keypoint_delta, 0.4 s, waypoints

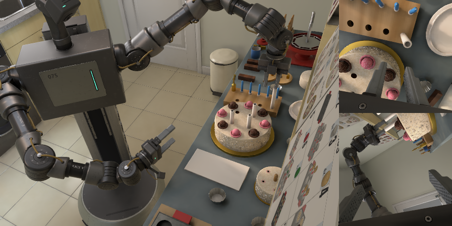R -77 797 773, 74 -18 65, -8 93 35, 110. L 331 735 952, -1 100 0, 89 0 -47, 30. Base. Camera 1758, -7 66 75, 99 10 0

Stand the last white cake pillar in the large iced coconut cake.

R500500500 L530517528501499502501499502 B500500500
